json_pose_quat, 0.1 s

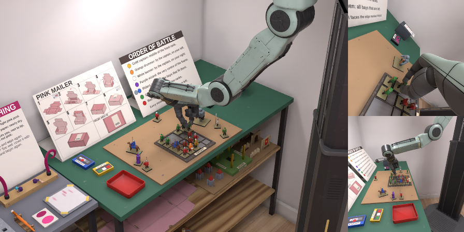R 410 -393 68, -20 9 -98, -68 -73 7, 1, tips 19 42 148, 21 69 150, 8 54 76, -13 51 68. Base. Camera 287 1518 1370, 8 -83 -55, -100 -9 -1
{"arm": {"position": [0.410, -0.393, 0.068], "rotation": [0.004, -0.923, 0.367, 0.111], "gripper": 0.001, "thumb": [0.019, 0.042, 0.148], "index": [0.021, 0.069, 0.150], "middle": [0.008, 0.054, 0.076], "ring": [-0.013, 0.051, 0.068]}, "base": [0.000, 0.000, 0.000]}

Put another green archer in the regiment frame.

{"arm": {"position": [0.410, -0.394, 0.062], "gripper": 0.000, "thumb": [0.020, 0.051, 0.146], "index": [0.023, 0.061, 0.147], "middle": [0.008, 0.053, 0.076], "ring": [-0.013, 0.050, 0.068]}}
